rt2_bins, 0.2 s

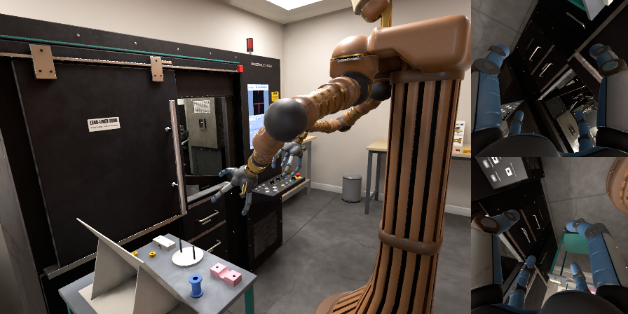R 550 -77 1066, 38 18 -91, -54 84 -6, 158, tips 0 -89 181, 60 0 185, 0 89 182, -61 0 185. L 570 383 1057, 70 -11 -71, 16 99 0, 195, tips 0 110 179, 110 0 179, 0 -110 179, -110 0 179. Base. Camera -203 1255 1492, 63 -74 -22, -77 -64 -5

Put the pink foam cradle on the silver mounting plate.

0 128 128 128 128 128 128 65 128 133 127 120 128 126 128 125 128 132 128 127 128 128 128 128 128 128 0 128 128 128 128 128 128 128 128 128 128 128 128 128 128 128
